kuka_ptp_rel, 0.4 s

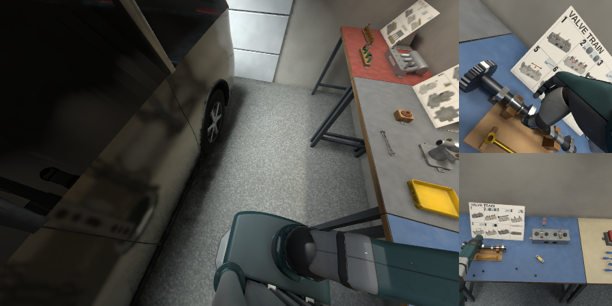R joints 92 36 90 17 0, 48 -651 93, 0 0 -100, -4 -100 0, 29, tips 15 17 124, 15 77 125, 6 44 74. Torso joints 602. Base. Camera 7 191 680, 52 14 -84, 26 -97 0

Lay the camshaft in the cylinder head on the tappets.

PTP_REL {A1 -0.06, A2 2.19, A3 0.99, A4 -3.19, A5 0.05}
GRIP(29.3)
